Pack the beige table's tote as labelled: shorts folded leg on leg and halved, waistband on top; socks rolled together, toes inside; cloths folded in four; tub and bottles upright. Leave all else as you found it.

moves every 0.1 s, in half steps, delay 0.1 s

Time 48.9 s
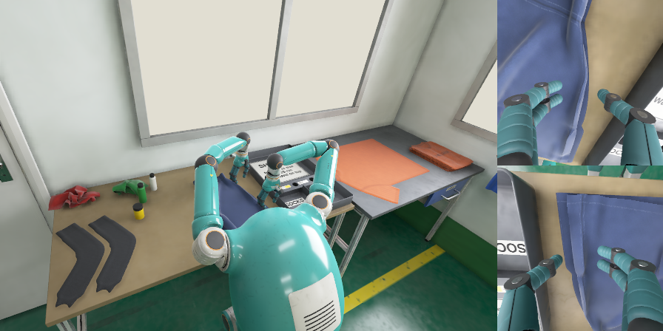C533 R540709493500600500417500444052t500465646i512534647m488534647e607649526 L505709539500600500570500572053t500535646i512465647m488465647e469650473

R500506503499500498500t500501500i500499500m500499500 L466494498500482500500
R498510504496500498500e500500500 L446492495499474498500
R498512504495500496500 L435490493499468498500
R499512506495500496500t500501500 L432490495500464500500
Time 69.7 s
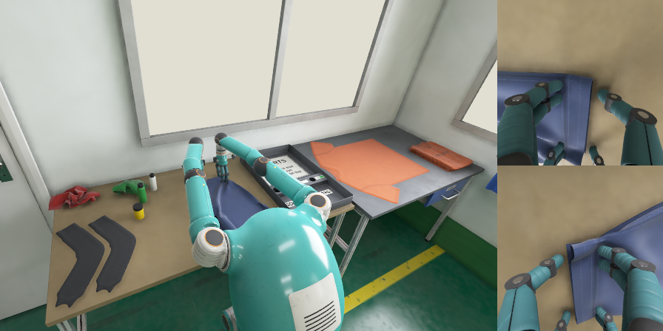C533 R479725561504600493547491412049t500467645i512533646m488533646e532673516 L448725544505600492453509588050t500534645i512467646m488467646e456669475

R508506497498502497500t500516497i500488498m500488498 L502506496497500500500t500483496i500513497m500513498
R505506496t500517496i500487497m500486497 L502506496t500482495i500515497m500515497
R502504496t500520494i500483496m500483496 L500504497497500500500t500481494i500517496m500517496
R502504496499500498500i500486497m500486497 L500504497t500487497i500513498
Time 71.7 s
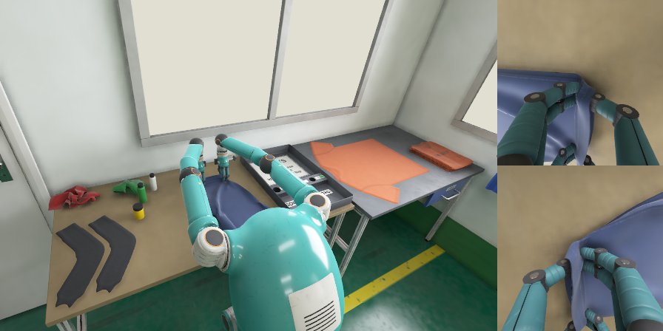C533 R482725557507599488546486412000t500493642i512508644m488508644e538673521 L451725540507599487454515587002t500510643i512492644m488489644e452666473

Rm500488495 Li500511495
R502506499i500488495 L499506498t500482491i500512495
Lm500514494
Rt500516492m500487495
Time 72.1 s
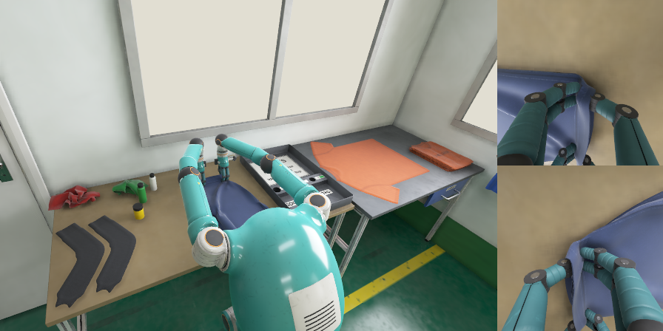C533 R482725556507599487546486412000t500493643i512508644m488508645e539673521 L451725539507599487454515587002t500510643i512492644m488489644e451665472

Lm500515494
Rm500487494
Rt500517491i500487495
Rm500486494
Ri500487494
hold
Ri500487494 L499504498
R502498499503500500500t500518490 L499496498502500503500
R505484496507500502500 L501484494506500505500
R509468491512500506500i500487494 L503468490512500506500
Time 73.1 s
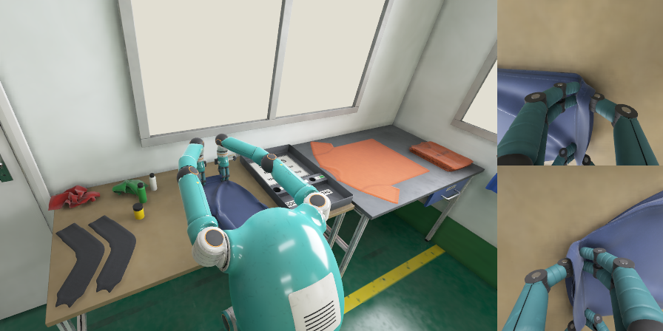C533 R482723556506599491546489412000t500494642i512507644m488507645e542672523 L451722539505599490453511588000t500508643i512492644m488492644e448662470

R511456487516502508500 L505458486516500508500t500483491i500513494
R509454486517502510500i500487494 L507456485517500510500
R509458486517500510500 L507460485517500510500
R511462485517500510500 L507464485517500510500
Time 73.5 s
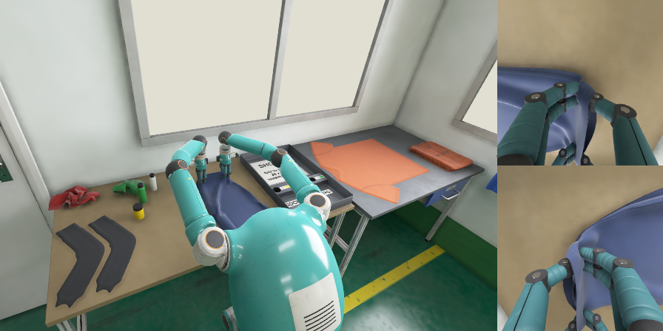C533 R483715553499600503546503411000t500494642i512506644m488507645e554666529 L453714536499600502453497588000t500508643i512492644m488492644e440649462

R511466482515500511500 L507466482517500510500m500513495
R511468482515500511500e541474509 L509468481517500510500
R510470483516500508500 L509470481517500510500
R510474483516500508500 L509474481516500508500t500483491i500514495m500513494
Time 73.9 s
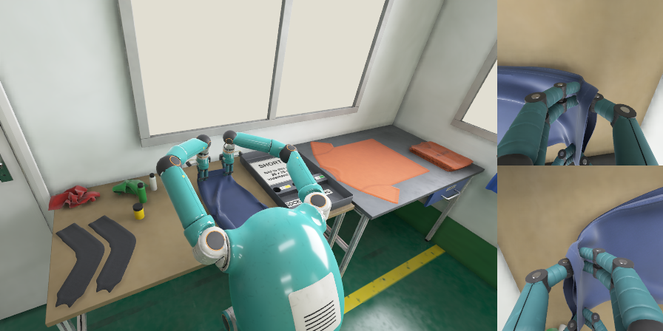C533 R485707549492598516546518413000t500494642i512506644m488507645e563661531 L454707533491598516454482587000t500508643i512492644m488492644e436640453

R511478482516500508500 L509476481516500508500
R511478482517500510500 L510476483517500510500i500514494m500513494
R511478482517500510500 L509478481517500510500t500482490m500514494
R511480482517500510500 L509482481517500510500e483488470
